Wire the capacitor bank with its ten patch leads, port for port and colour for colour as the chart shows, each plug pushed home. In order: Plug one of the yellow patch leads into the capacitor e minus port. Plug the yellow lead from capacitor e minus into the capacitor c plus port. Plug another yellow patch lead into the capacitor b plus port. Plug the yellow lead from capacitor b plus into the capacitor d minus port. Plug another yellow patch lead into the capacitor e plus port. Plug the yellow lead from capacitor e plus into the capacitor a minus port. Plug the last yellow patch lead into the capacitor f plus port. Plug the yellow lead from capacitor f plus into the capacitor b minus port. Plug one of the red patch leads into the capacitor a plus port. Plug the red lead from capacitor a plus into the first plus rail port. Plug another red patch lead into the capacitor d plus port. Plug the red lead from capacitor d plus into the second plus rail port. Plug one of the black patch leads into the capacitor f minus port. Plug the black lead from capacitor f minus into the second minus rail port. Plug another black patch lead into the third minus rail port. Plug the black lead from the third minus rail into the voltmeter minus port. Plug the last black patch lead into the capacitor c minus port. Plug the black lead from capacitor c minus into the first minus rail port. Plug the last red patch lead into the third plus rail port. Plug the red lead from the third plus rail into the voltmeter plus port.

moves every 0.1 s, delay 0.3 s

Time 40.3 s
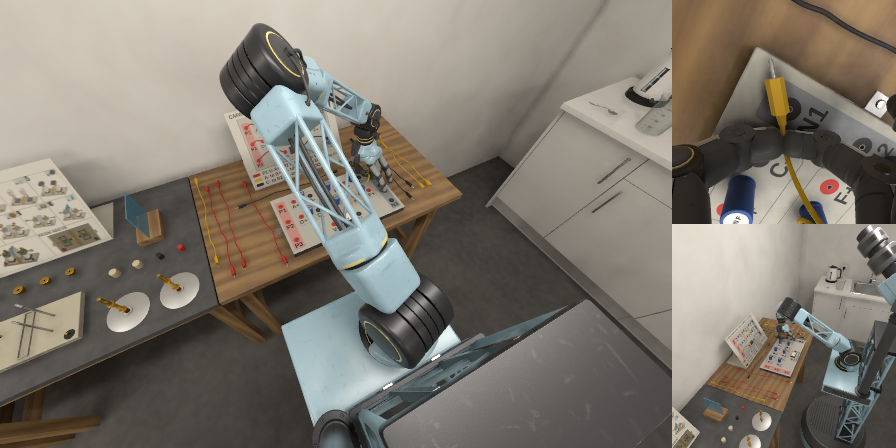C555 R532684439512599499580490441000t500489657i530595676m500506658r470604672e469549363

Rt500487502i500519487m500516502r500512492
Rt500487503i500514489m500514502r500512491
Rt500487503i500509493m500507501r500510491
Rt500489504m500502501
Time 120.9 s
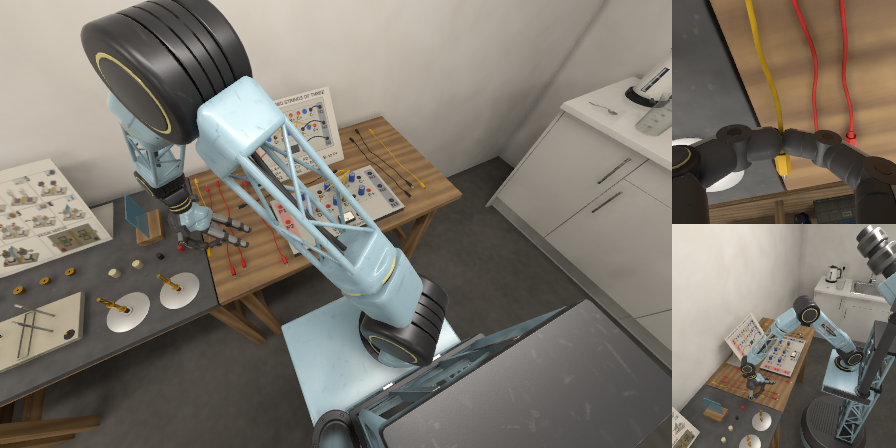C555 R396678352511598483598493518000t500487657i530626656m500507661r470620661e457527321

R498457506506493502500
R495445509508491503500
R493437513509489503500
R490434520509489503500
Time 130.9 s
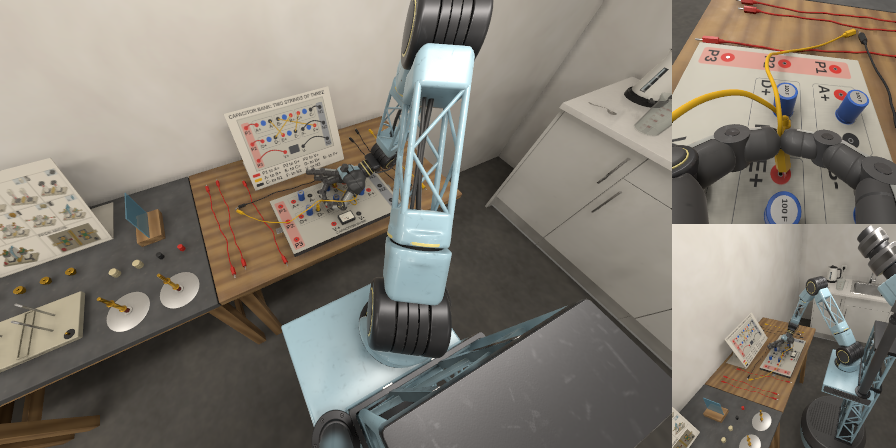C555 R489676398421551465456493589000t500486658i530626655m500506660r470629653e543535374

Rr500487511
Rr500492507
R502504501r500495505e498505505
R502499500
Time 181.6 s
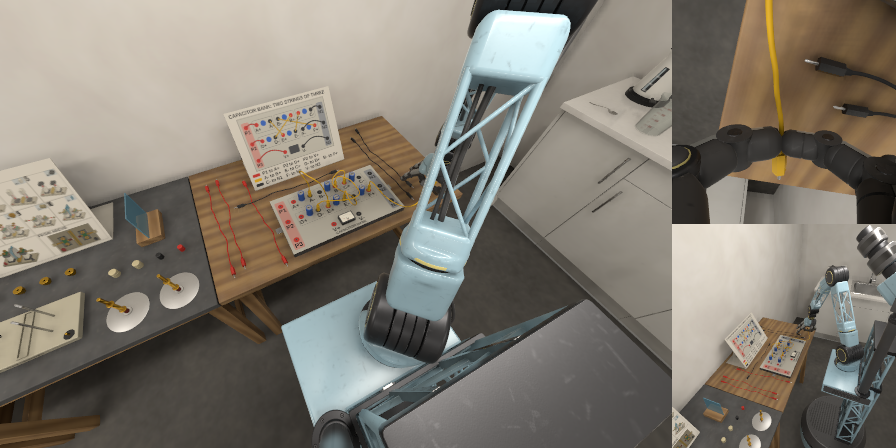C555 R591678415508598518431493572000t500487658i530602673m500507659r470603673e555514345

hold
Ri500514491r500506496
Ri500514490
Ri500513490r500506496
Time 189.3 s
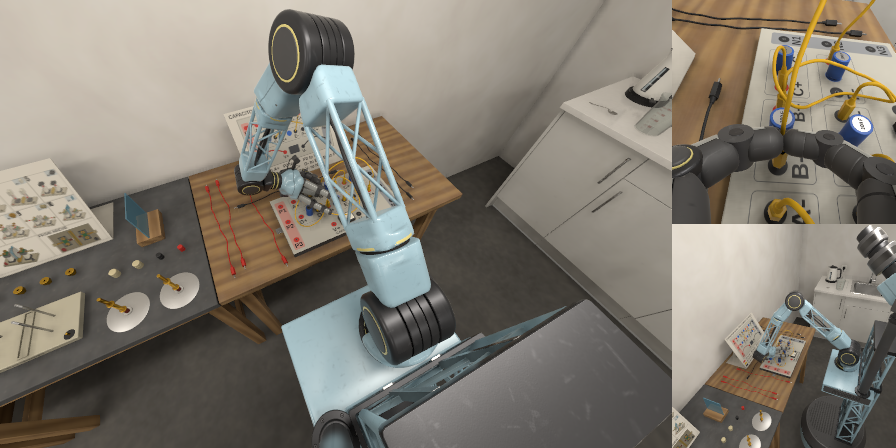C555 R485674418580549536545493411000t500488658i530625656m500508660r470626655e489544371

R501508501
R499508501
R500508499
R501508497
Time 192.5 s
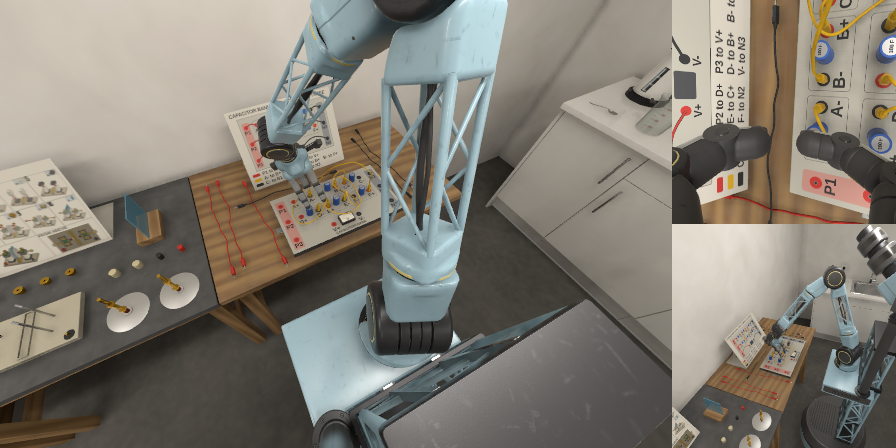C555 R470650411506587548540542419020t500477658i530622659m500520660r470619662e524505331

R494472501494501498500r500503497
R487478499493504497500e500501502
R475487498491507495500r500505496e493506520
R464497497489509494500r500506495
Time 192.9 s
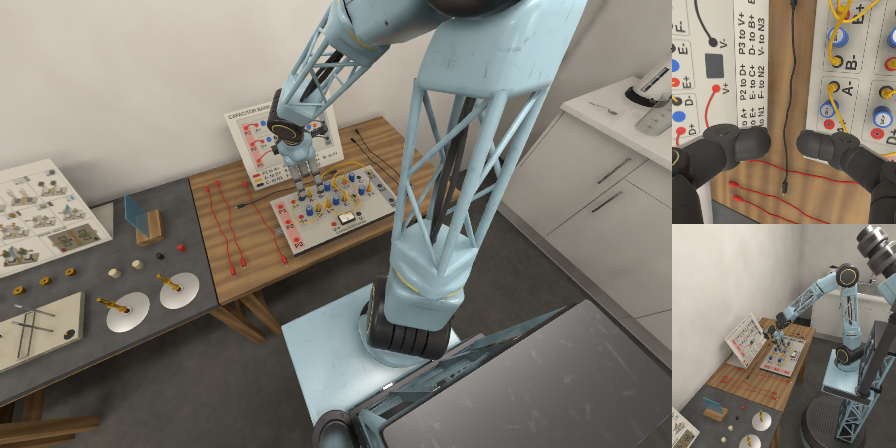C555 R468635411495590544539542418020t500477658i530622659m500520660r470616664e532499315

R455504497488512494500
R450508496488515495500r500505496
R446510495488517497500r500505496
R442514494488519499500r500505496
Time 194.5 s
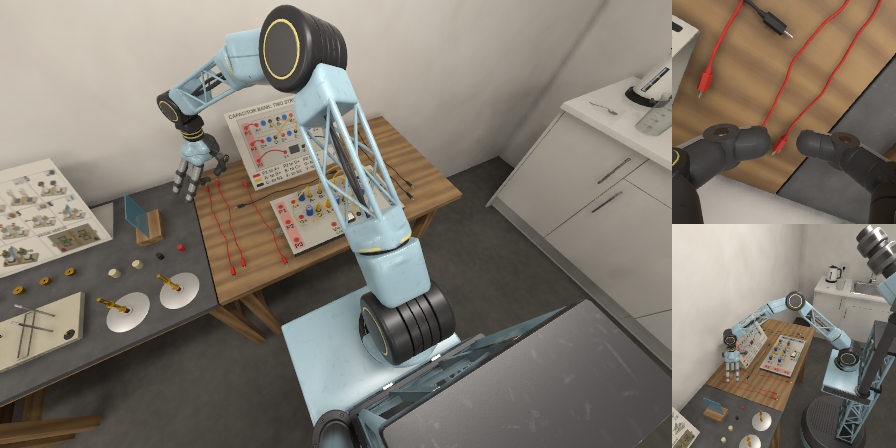C555 R383665418489599500437493423020t500477658i530622659m500520660r470624657e483546370

R492509522505506504500
R497503513
R500501506
hold
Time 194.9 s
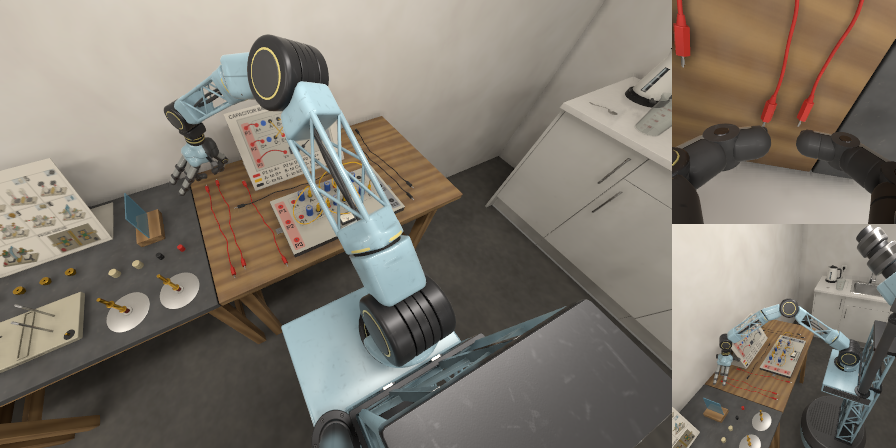C555 R376673429483598507426492433020t500477658i530622659m500520660r470624657e478553372

R501499501501500501500
hold
hold
R501506497
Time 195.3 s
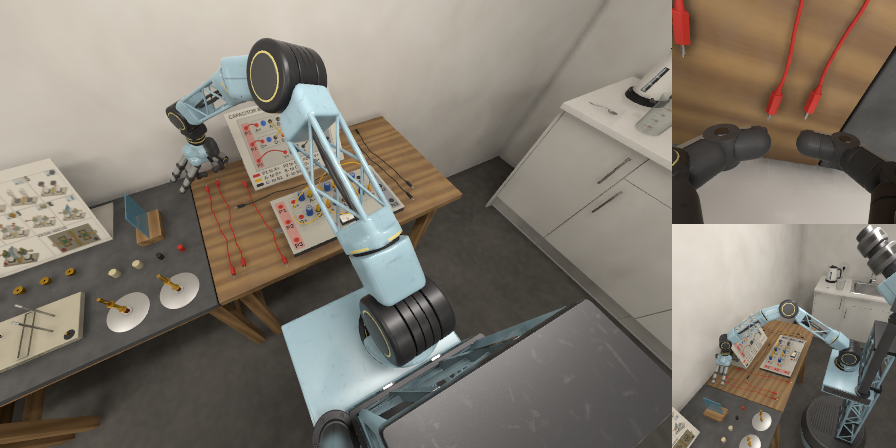C555 R375673432482598509425493434020t500477658i530622659m500520660r470624657e477554372

R503514494500501500500
R504524491
R504530491500502500500
R503531493
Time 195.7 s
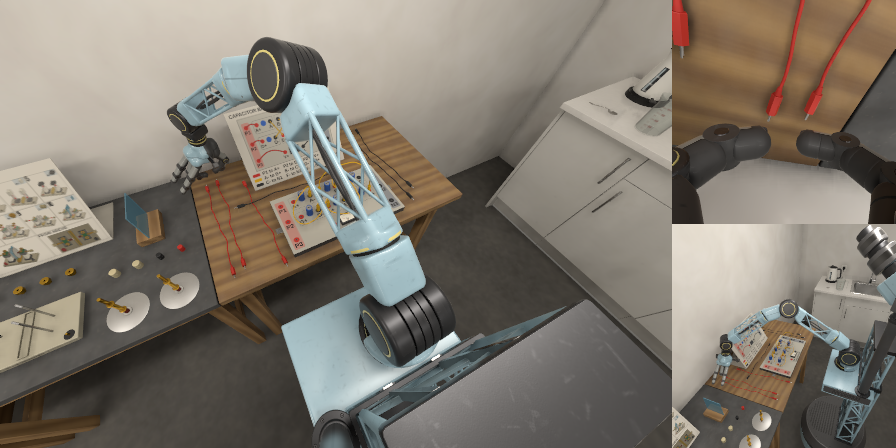C555 R376675431482598510425493434020t500477658i530622659m500520660r470624657e477554372

R502527497e497512506
R501519499
R501512500
R500506500
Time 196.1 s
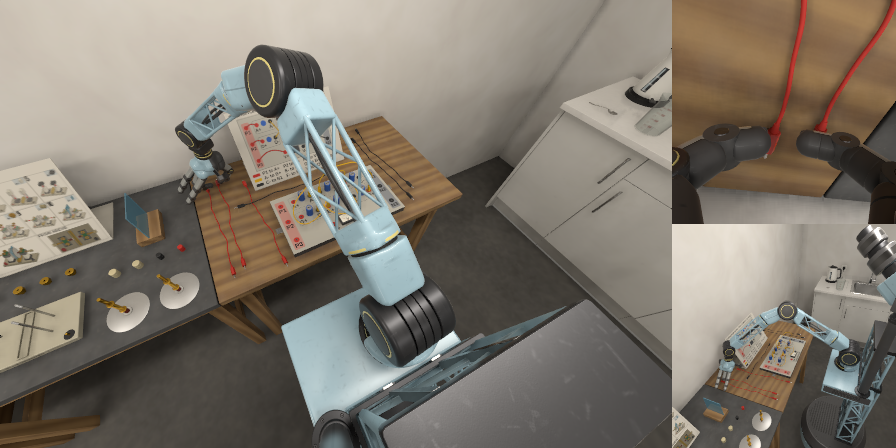C555 R377688428482598510424493436020t500477658i530622659m500520660r470624657e475558373

hold
hold
Rt500503500i500503497m500497500
Rt500504501m500495500
hold
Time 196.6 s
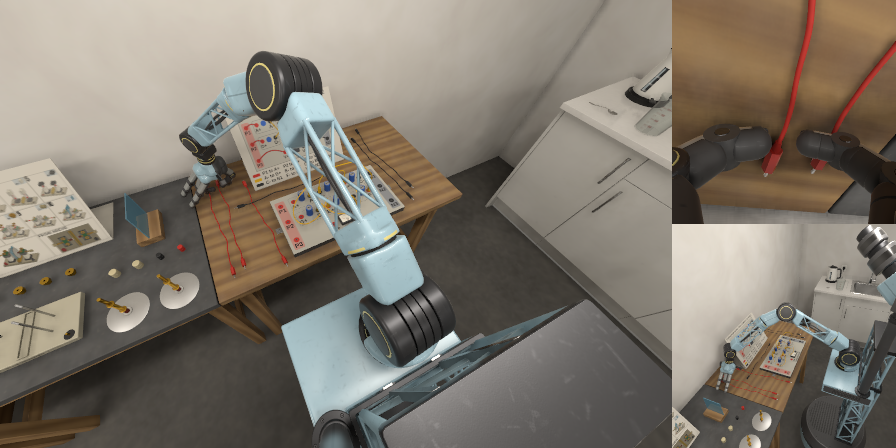C555 R377691428482598510424493436019t500478657i530622659m500520660r470624657e474560374

Rt500503501i500503497m500495500
Rt500503500m500495500
Rt500503500m500495500
Rt500503500m500495500
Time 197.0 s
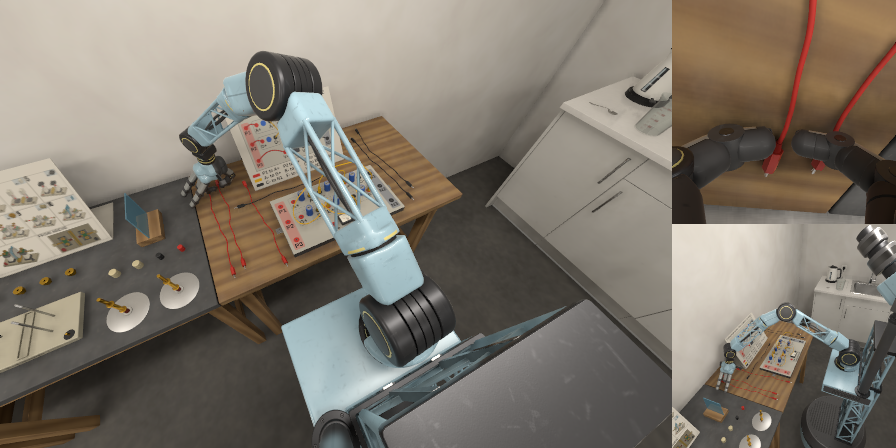C555 R377691428482598510424493436011t500481657i530621660m500516660r470624657e474560374

Rt500503501m500495500
Rt500503501m500496500
Rt500504501m500495500
R500497499t500499500m500495500
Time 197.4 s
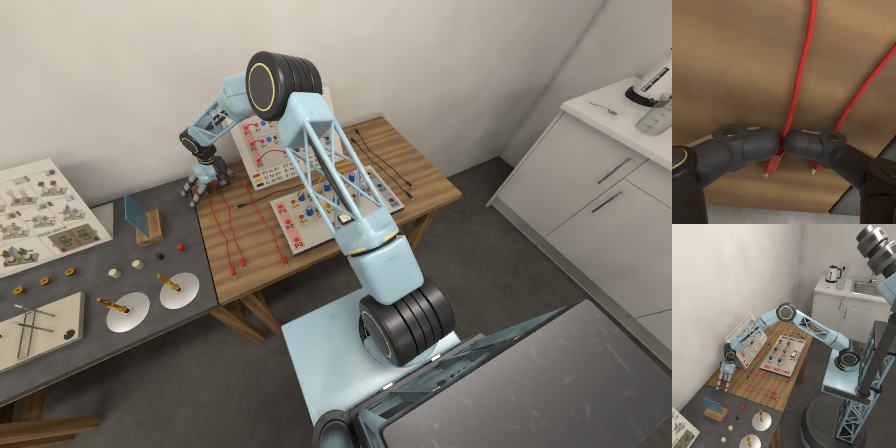C555 R377691428482598510424493436002t500485657i530621661m500509660r470624657e474560374

R500491499t500500499m500499499
R500481499t500506496i500502498m500490493r500496503
R502471499t500511494i500497502m500486490r500493506
R503468498t500509496i500493505m500488493r500492506
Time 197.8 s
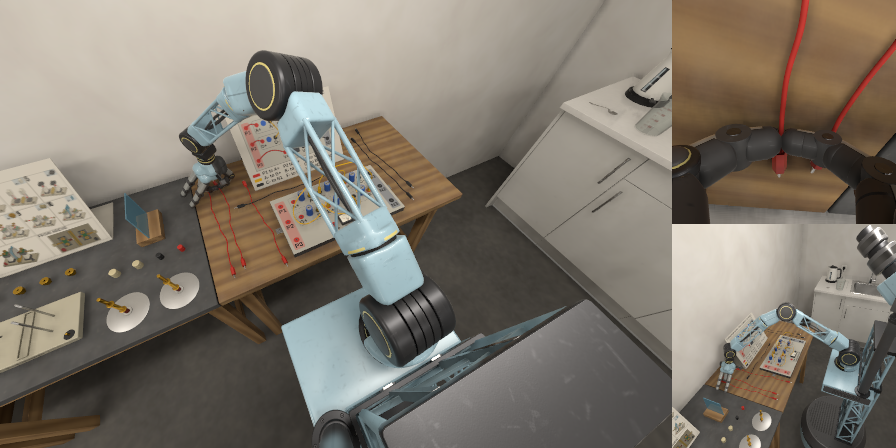C555 R377690428482598510424493436000t500485658i530621661m500506661r470624657e475559374

R502473498i500493505r500492506
R501483499i500496503r500492506
Ri500499500r500492505
R500499500i500501499r500492505
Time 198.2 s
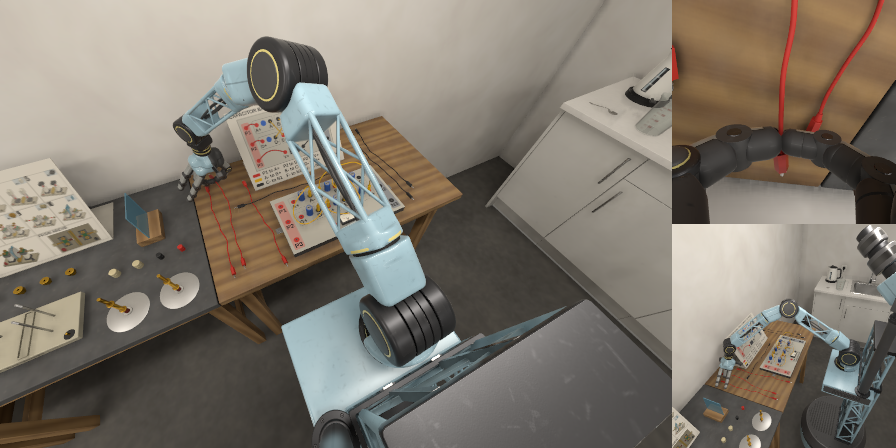C555 R378679427482598510424493436000t500486658i530612668m500507660r470617663e477553372

Rr500492505
Ri500503498r500492505
Rr500492505
Ri500506496r500507496
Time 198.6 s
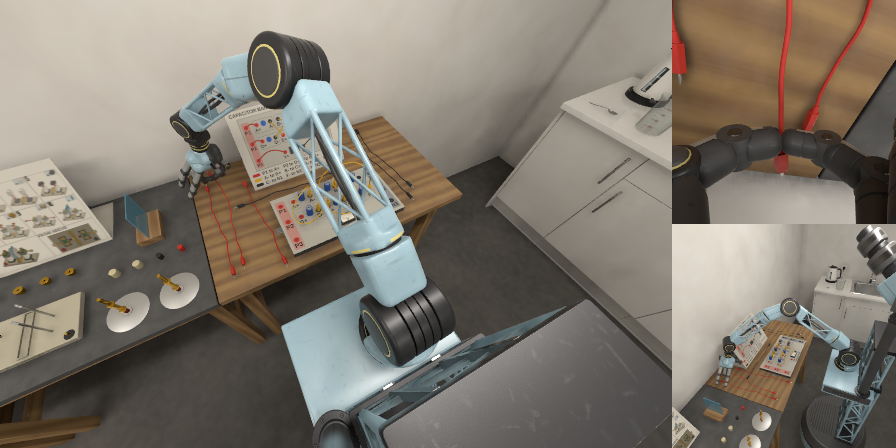C555 R378677427482598510424493436000t500487658i530604673m500507661r470608669e478551371

Rr500514491
Ri500506496r500514491
Ri500506496r500514490
Ri500506496r500512490
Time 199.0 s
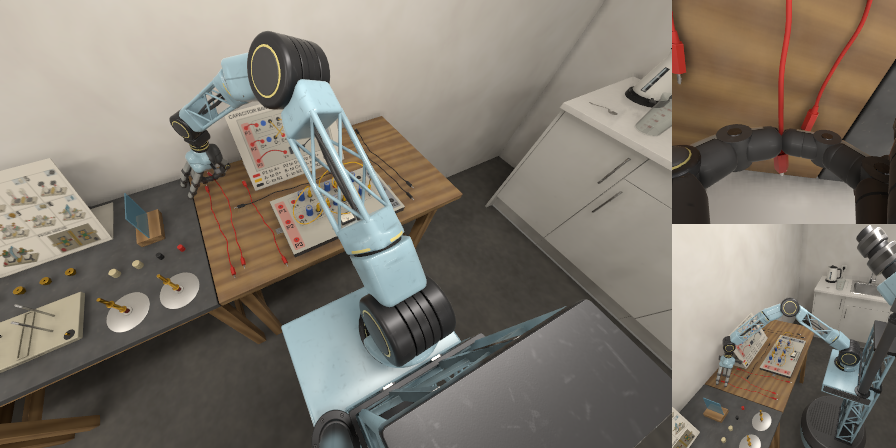C555 R378677427482598510424493436000t500487658i530605672m500507661r470609669e478551371

Ri500506496r500509492
Ri500506496r500504496
Ri500505496r500505495
Ri500505496
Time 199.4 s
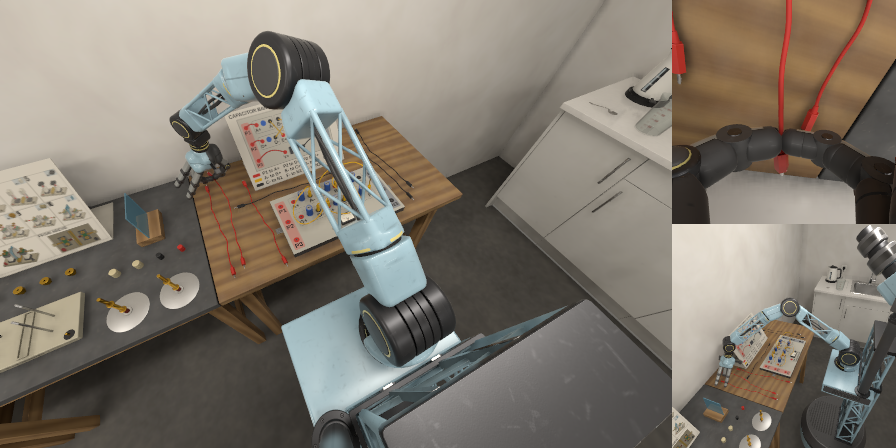C555 R378677427482598510424493436000t500487658i530611668m500507661r470622659e478551371

Ri500505496r500505495
hold
Ri500505496
Ri500505496r500505495
R501499499i500505496
R503496494498499498500i500505496r500505495
R506492487494498496500i500505496r500505495
R513486477490497491500i500505495
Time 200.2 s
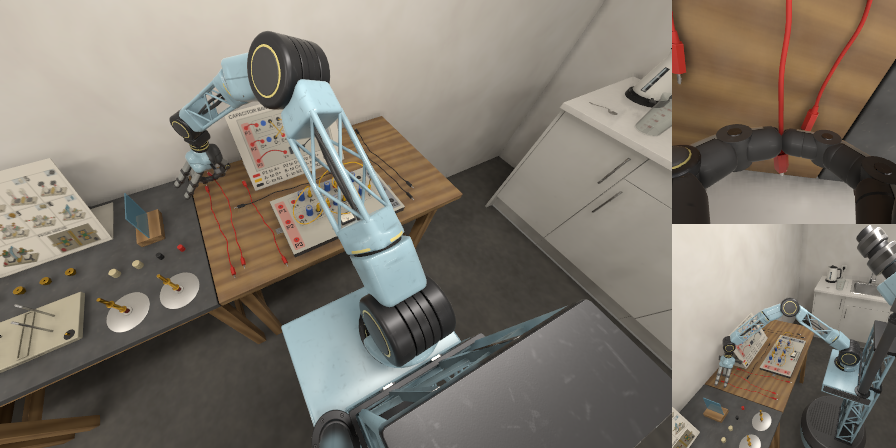C555 R378677427482598510424493436000t500487658i530616664m500507661r470623658e478551371

R522480469486495487500i500505495
R532471464482492483500i500505495
R543464466480489480500i500505495
R552460473481486479500
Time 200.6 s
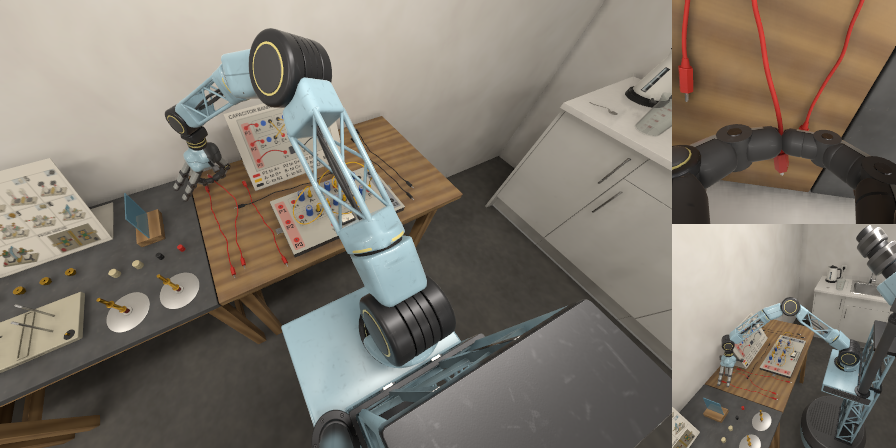C555 R383671418493600497426493433000t500487658i530620661m500507661r470625657e480550371

R558461479482484479500i500505495
R562463489484482478500
R565466496486481478500i500505495
R567472502489479477500
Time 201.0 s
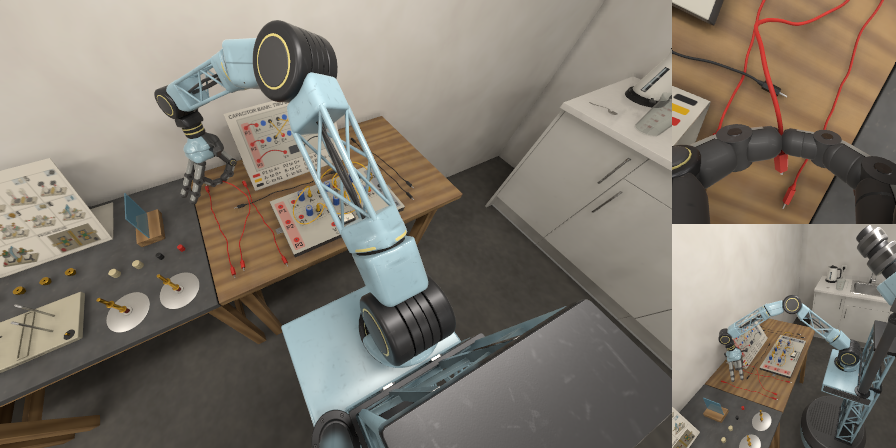C555 R404656405522594474438493422000t500487658i530620661m500507661r470625657e483547371

R569478507491478476500
R567491512493478475500e499503502
R563505514495479474500
R551523513497481474500e477514498
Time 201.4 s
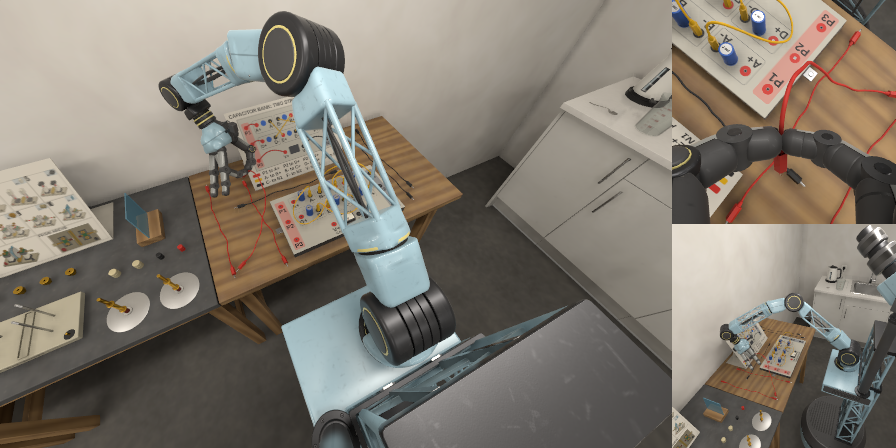C555 R429644405552581471458494409000t500487658i530619662m500507661r470625656e485545370

R537537511499484475500e458520492
R521546506500488478500e453530494
R511548503501492483500e453536495
R506539501502495488500e463532496
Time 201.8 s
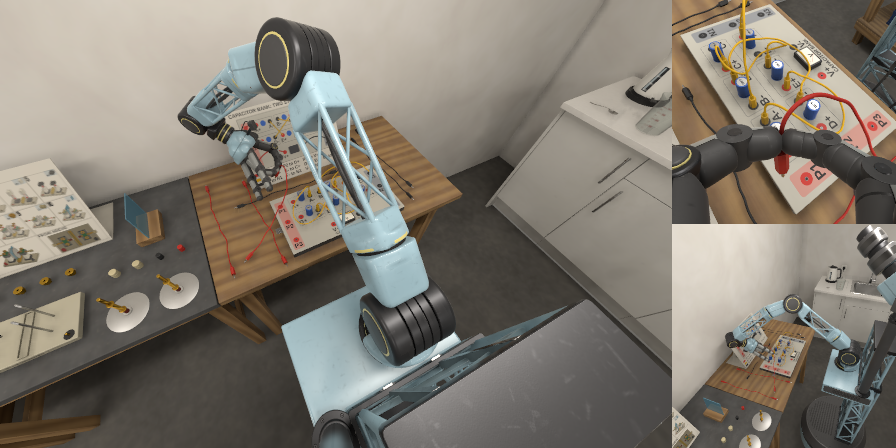C555 R455650411584553487486498401000t500487658i530619662m500507661r470625656e478549369

R501526500502497492500e476524498
R500513499
R501505500
hold
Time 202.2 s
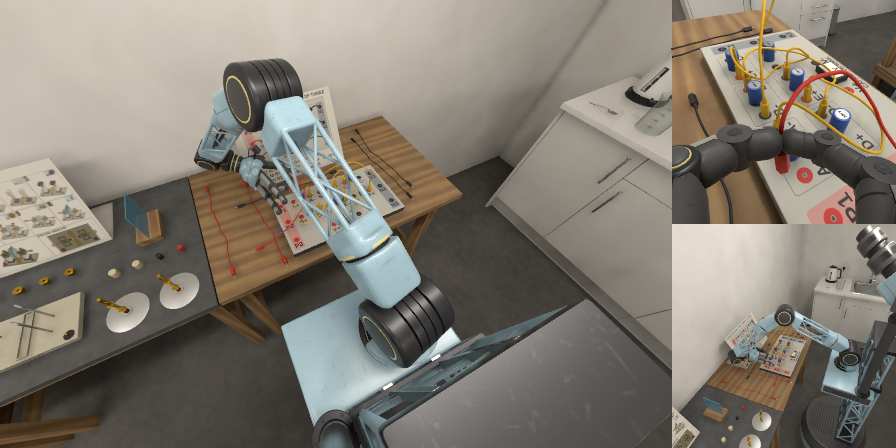C555 R458665412593537494493501400000t500487658i530619662m500507661r470625656e466559368

R500500500
hold
hold
R503499494500500503500
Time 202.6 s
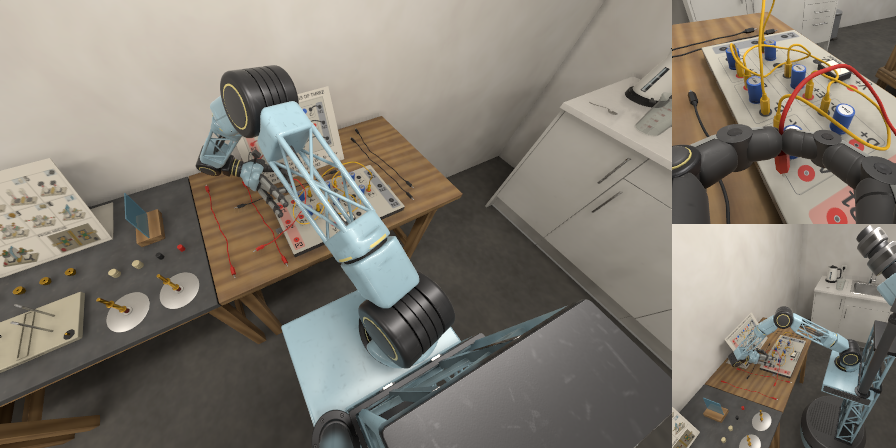C555 R458667412593536495494502400000t500487658i530619662m500507661r470625656e463562368

R506499488500500506500
R509499484501500509500
R509501484501500510500
R507505489500500507500
R504508495
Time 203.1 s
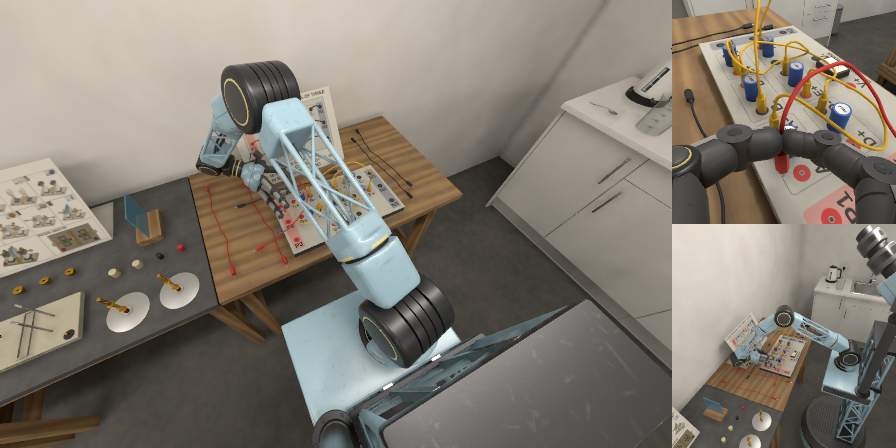C555 R459667409591540495494502400000t500487658i530619662m500507661r470625656e466556366

R502507500
hold
hold
R500500500
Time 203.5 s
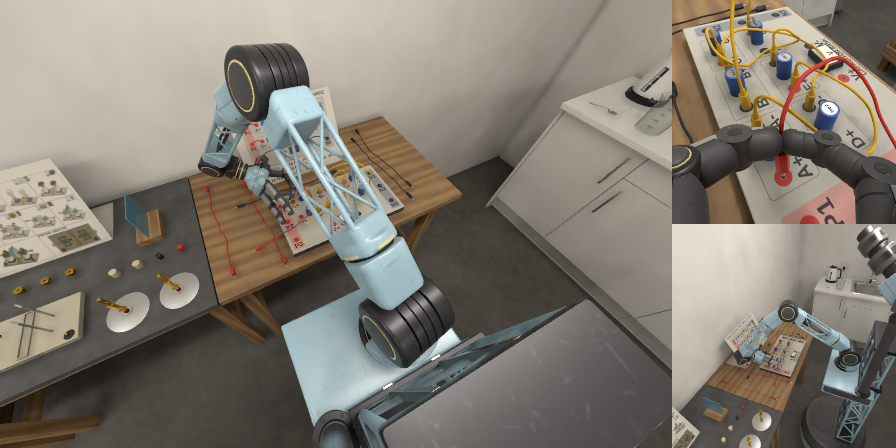C555 R462669405588547496494502400000t500487658i530619662m500507661r470625656e469552366

hold
hold
R500503499
R500506499
R501507499
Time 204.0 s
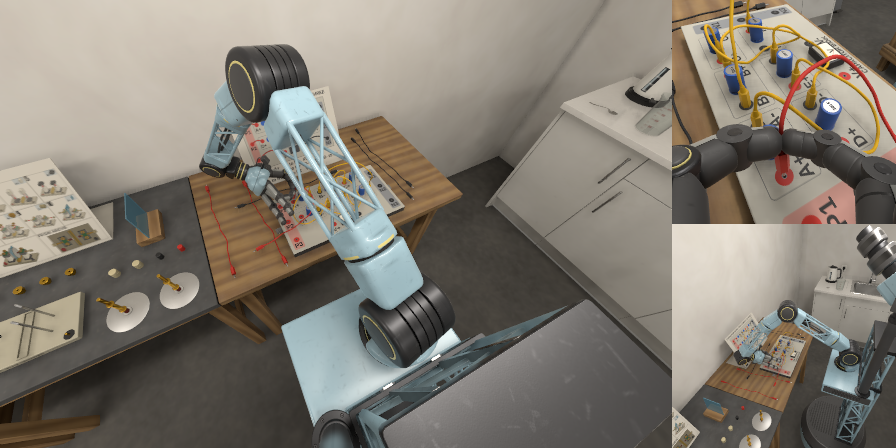C555 R462670405588548495494502400000t500487658i530619662m500507661r470625656e469553366

R502506499
R502507500
R501507500
R499506500498500501500
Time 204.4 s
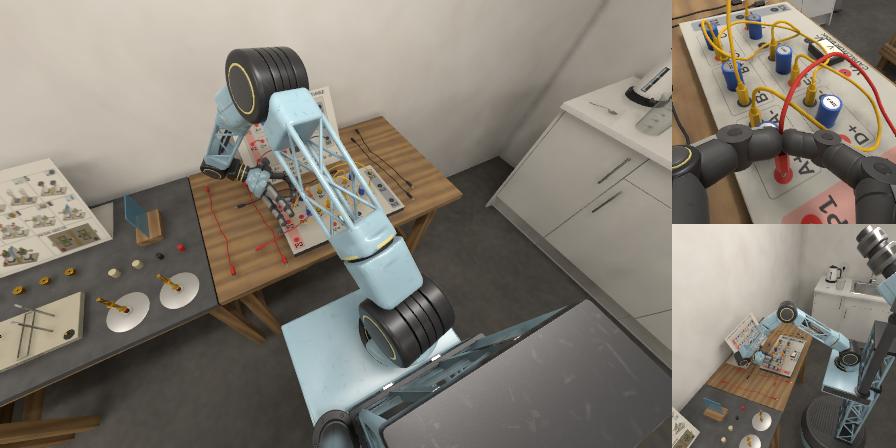C555 R462672405588547495494502400000t500487658i530619662m500507661r470625656e469554366

R496505500497500502500
R495505500496500502500
R495506499495500502500
R495507498495499502500
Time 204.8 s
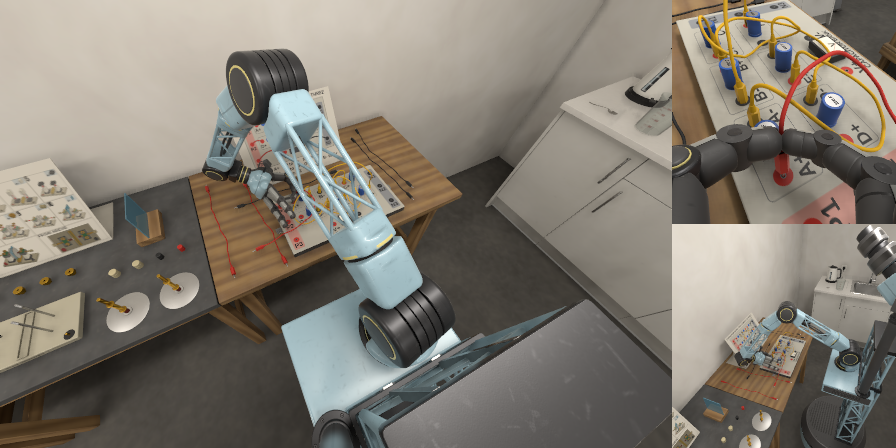C555 R463674405588548495493501400000t500487658i530619662m500507661r470625656e468555367

R495509498496499502500
R494513499497500501500
R496515500
R499514499
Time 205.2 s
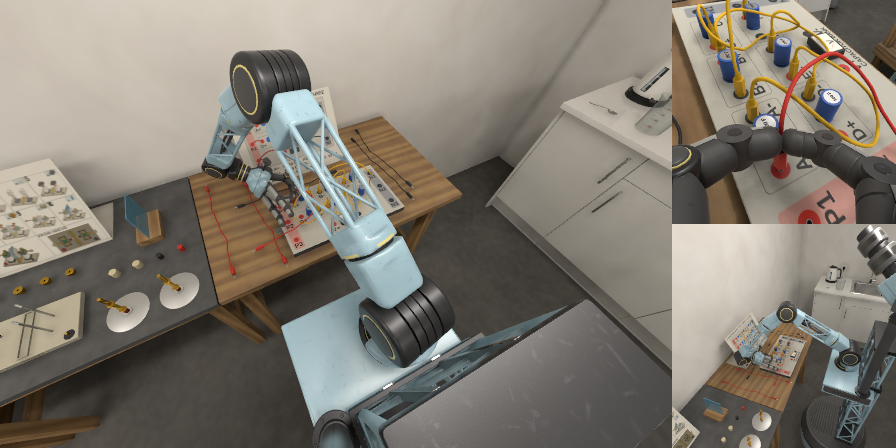C555 R461674405586550492494495400000t500487658i530619662m500507661r470625656e469556369

R503509499
R502509501
hold
R500508499
